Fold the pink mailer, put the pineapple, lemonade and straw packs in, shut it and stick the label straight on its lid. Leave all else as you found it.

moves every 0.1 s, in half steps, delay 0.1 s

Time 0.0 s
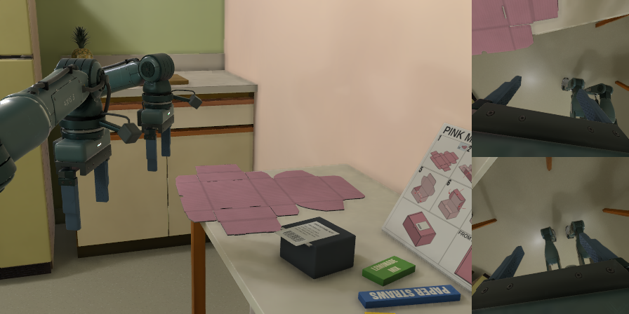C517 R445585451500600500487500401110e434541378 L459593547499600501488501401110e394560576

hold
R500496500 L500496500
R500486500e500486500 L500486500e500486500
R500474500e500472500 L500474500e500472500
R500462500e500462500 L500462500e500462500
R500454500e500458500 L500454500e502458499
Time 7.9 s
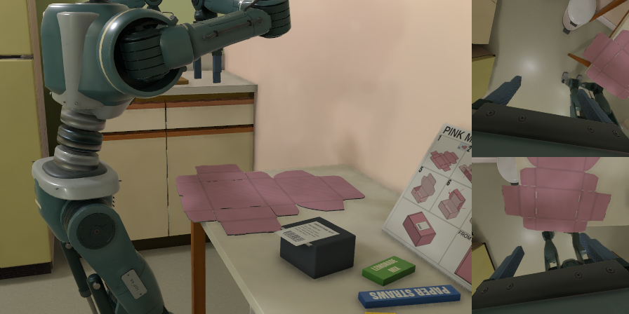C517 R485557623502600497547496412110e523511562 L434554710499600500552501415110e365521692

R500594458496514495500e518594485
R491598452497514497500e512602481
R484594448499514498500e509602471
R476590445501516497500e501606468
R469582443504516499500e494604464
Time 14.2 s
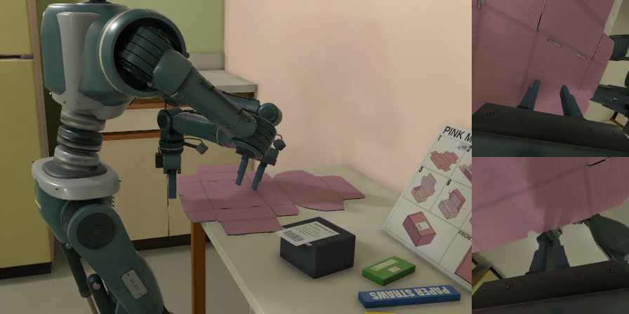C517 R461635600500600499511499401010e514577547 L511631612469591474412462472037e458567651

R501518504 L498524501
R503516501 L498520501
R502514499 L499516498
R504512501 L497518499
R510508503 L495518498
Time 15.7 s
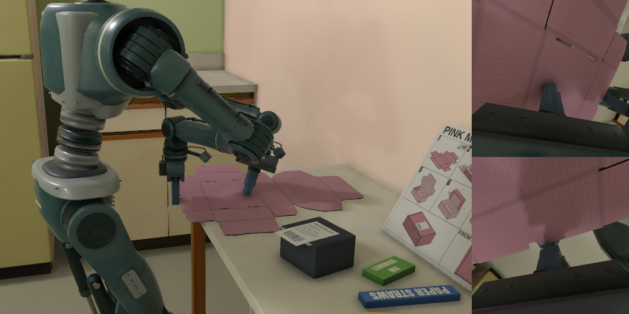C517 R463640601499600500511500401000e513579545 L511636612470592474412463472000e459568648

R518498502513502500500
R518496502519502500500
R518494502528502501500
R518494502532502501500
R518490502534498499500e517492441
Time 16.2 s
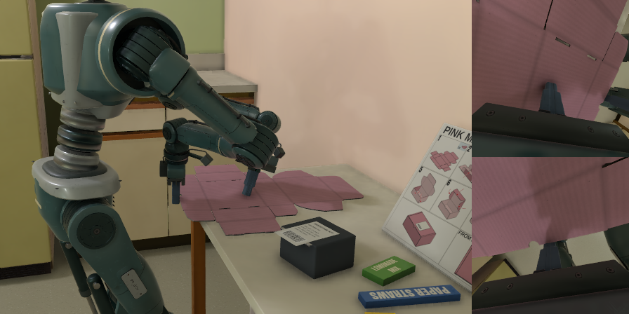C517 R463639601495598518510518402000e515579537 L511636612470592474411463472000e458569648

R520486503533494497500e517488447
R522482503526488491500
R525476504518484485500
R531464504509488484500
R541456507504496486500
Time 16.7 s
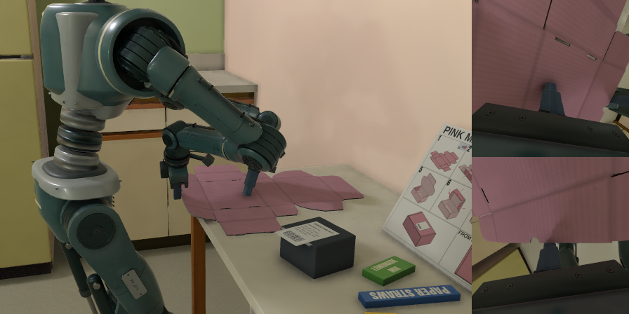C517 R465634601496592539522539411000e518577526 L511636612470592474411463472000e458569648

R557454512498506484500
R574458516495514479500e521468522
R588476522491518476500e518470527
R591492523489518474500e513476529
R584510521488514472500e505486532
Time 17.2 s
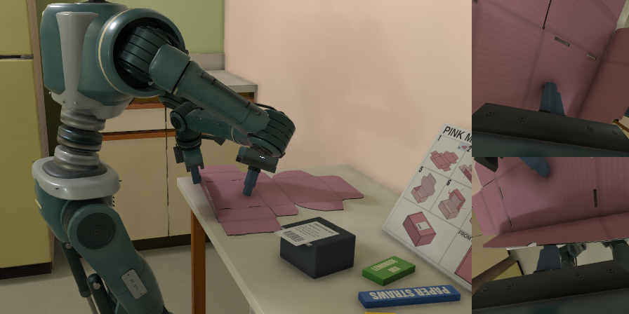C517 R480624604514593535521532407000e523570529 L511636612470592474411463472000e458569648

R576524517486510471500e499492534
R562536514484506474500e494500536
R550540510483504476500
R541540509484504478500
R543544508485504482500
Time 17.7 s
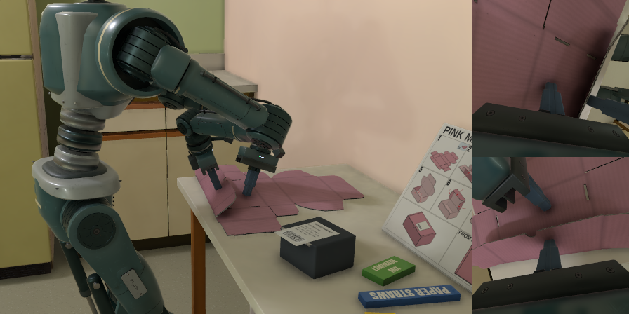C517 R494630607535591521521514403000e522569538 L511636612471592474411464472000e458569648

R539538507490502489500
hold
R534532507
hold
hold
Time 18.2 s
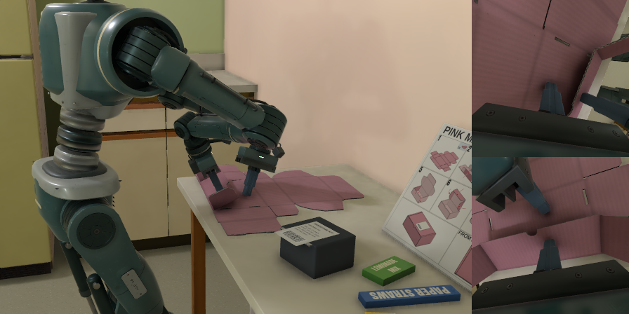C517 R495633607540590515520507402000e520570543 L511636612471592474411464472000e458569648

hold
hold
hold
hold
R515492501502502499500
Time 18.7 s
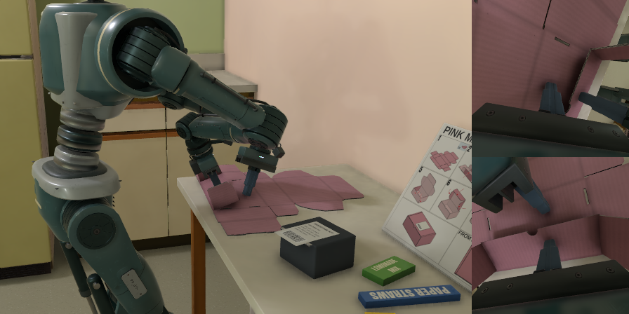C517 R495633607539591515521507402000e520570543 L511636612471592474411464472000e458569648

R502464493500498506500e515480488
R491440474498490513500e527466474
R484426450495482517500e535458454
R496436429491474516500e537452430
R510450416488466515540e534446410
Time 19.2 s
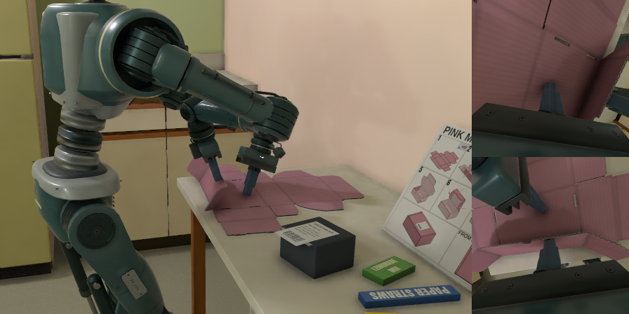C517 R493620600527595516529507404000e525564537 L511636612470592474411463472000e458569648

R520470406488464513540e524448394
R525484404489464510540e510452386
R530494406488464508540e500450386 L489528498502498495500
R537500413487464507540 L489528498503494484500
R549506436487462507540 L491528499504492475500
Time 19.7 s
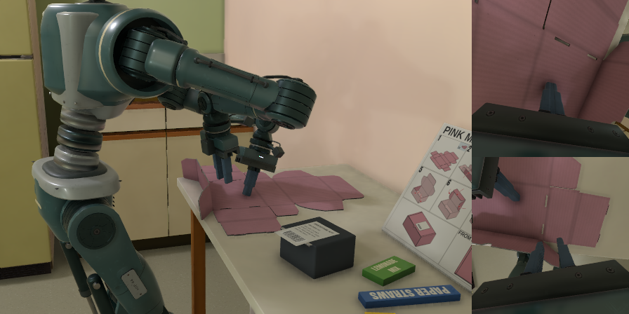C517 R499614575513598512558503419031e530550508 L511636612474593475410467471000e458569649

R566512464489462506540 L491530499506492470500
R583518494491462503540 L494530500506490470500
R595522517491462503540 L494530500506490470500
R602522530491462503540 L496528501506490468500
R604524531492460503539 L496528501506490468500
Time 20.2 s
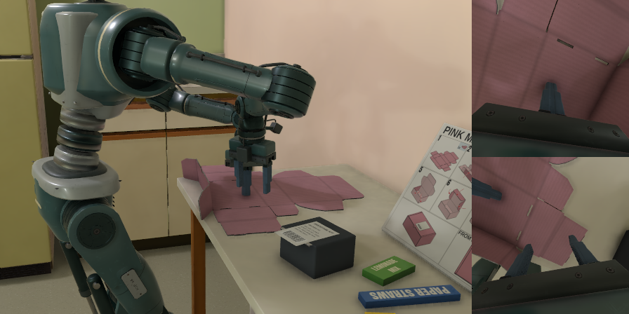C517 R519617570505600506582500443076e528542495 L511636612505598480407497463000e447573661

R602524531492460503500e515496543 L498528501506492475500
R602524531492462503500e516496552 L499528503504494482500
R601526540495464504500 L501528502502496489500
R598528548497466503500 L503528503501498497500
R593532558497472503500
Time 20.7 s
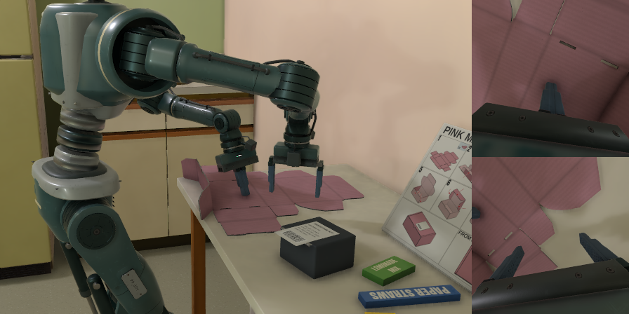C517 R546623579500600501597501475110e532542508 L511636612526595485411518459000e439576667

R585534565499478504500
R575532567499482504500
R566530561501484504500
R553530553501486504500
R534536537501492502500
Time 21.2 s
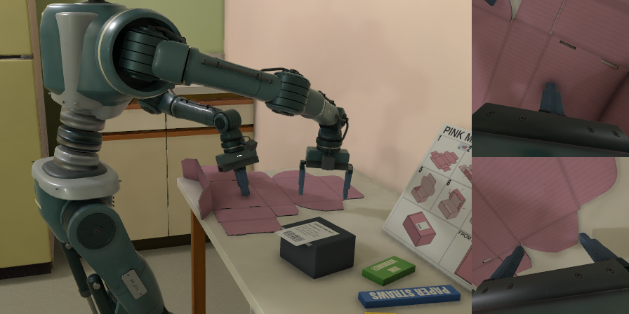C517 R567630595495600501600505494110e532549534 L512636612525596484410517459000e440576667

R518540521500496500500
R506544506
R501534502
hold
hold
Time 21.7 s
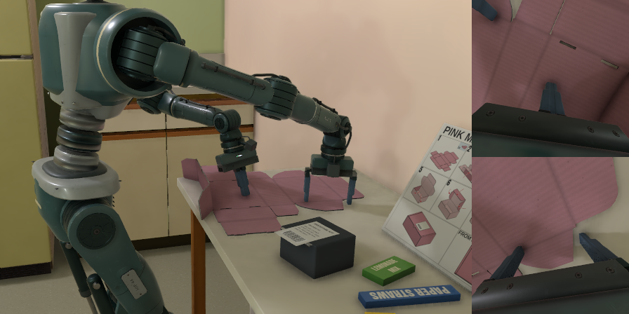C517 R570636599496600501600504496109e527555547 L512636612525596485410517459000e440576666

hold
hold
R492516501
R485512501
R477506502e505494490
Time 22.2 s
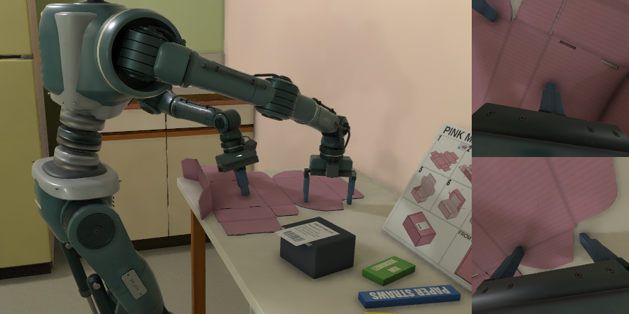C517 R570636599498600500600502496110e527555546 L512636612525596485410517459000e440576666

R471500502
R475500502
R481502500502498506500
R481504500508498506500
R482502502518500504500
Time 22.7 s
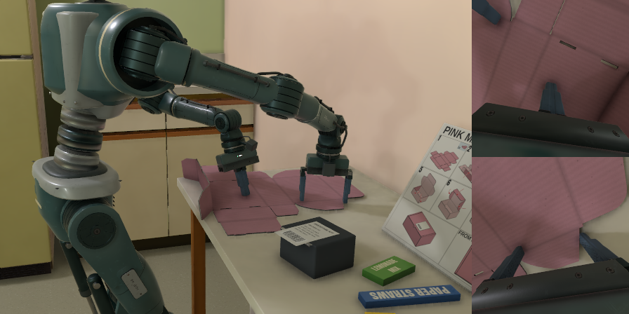C517 R567635600497600503600503497110e529553542 L512636612524596484410516459000e440576667

R482500502527500503500
R482496504533502503500
R480490505534506505500
R479484507532510506500
R479476512522516509500
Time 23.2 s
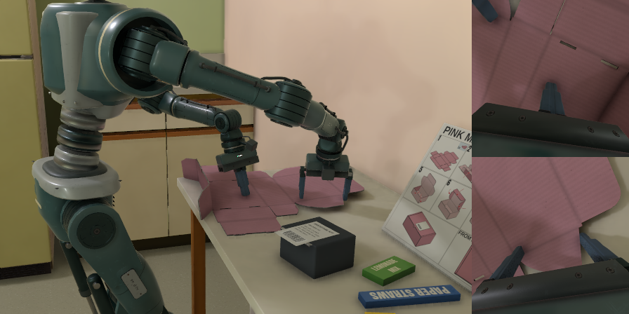C517 R567632600501595530600502493110e531553526 L512636612524596484410516459000e440576666

R477468512511522513500
R474458511505518513500e507476483
R470452506500510511500
R466446501499504509500
R463444498
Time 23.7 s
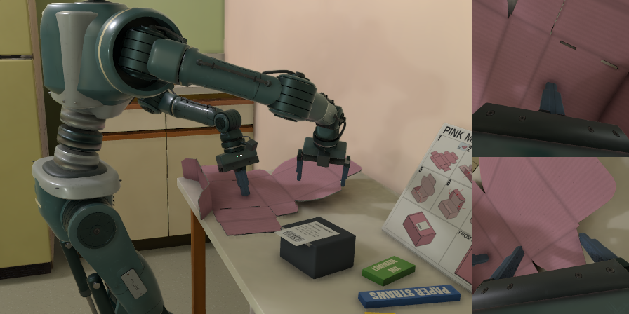C517 R564620602503593537597506478110e532549518 L512636612524596485410516459000e440576666

R460440495500498513500
R459436493502496518500
R460434489504492524500
R460434484507486527500
R458436479511478524500e497482467
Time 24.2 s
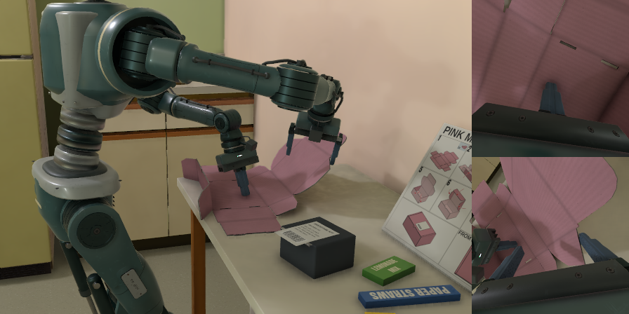C517 R555602599490591539597519482110e532542510 L512636612525596484410516459000e440576666

R457440475512474517500
R450448473516476509500
R445460477518478502460
R447474487524480496460
R455486499530484494460
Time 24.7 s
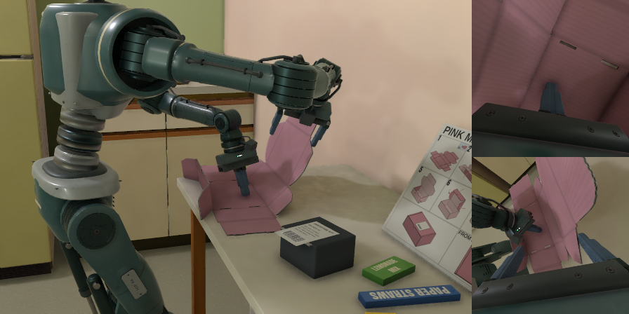C517 R541588593473583548596527507102e530539499 L512636612525596484410516459000e440576666

R463498509531488493460
R471502514534492494460
R478502521536496494460
R485500524534500494460
R489500523530504496460
